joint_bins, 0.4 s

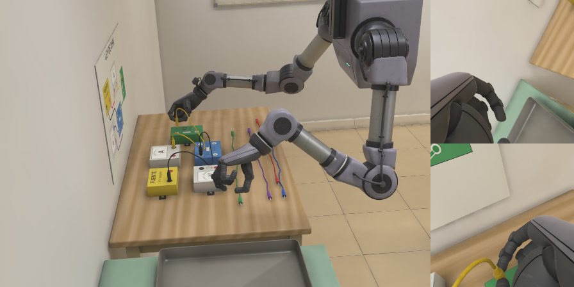R joints 21 28 72 47 -49 42, 629 -430 84, 34 65 -68, 78 -60 -18, 0, tips 14 34 109, 21 54 110, 5 45 63, -12 44 55, -28 40 51. L joints -1 16 131 1 -82 -14, 461 362 205, 21 38 -90, -96 24 -12, 10, tips 15 -29 108, 22 -64 109, 5 -44 74, -11 -40 66, -27 -38 59. Torso joints 599. Base. Camera 505 1578 918, -1 -91 -42, -100 4 -6

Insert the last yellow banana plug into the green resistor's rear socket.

129 123 120 128 136 126 0 128 128 128 128 128 128 128 128 128 128 128 128 128 128 128 128 128 128 128 128 128 28 128 128 128 128 128 128 128 128 128 128 128 128 128 128 128 128 128 128 128
